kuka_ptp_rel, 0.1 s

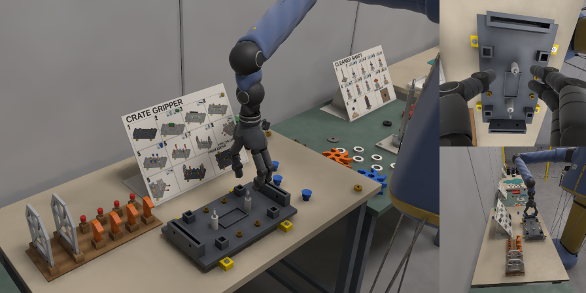R joints 90 26 -113 116 -69 -8 12, 587 -47 144, -4 1 -100, -97 23 5, 57, tips 0 -41 177, 15 39 178, -15 39 179. Torso joints 919. Base. Camera 35 977 919, 47 -73 -50, -84 -55 1

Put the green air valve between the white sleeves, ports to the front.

PTP_REL {A1 1.37, A2 2.13, A3 -0.83, A4 0.27, A5 0.21, A6 0.99, A7 -6.37}
GRIP(57.9)
SET_torso({t1 -1.2})
